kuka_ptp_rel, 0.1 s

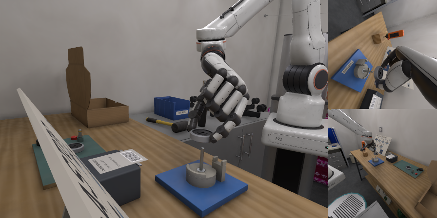R joints 38 8 122 -99 -56 33, 571 -202 147, 52 -26 -81, 42 91 -2, 33, tips 21 28 176, 22 102 178, 9 64 90, -14 60 80, -31 59 72. Torso joints 521. Base. Camera 1014 -46 291, -84 -51 -21, -52 85 3

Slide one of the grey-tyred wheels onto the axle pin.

PTP_REL {A1 -0.03, A2 0.51, A3 0.14, A4 0.30, A5 0.18, A6 -0.65}
GRIP(18.2)
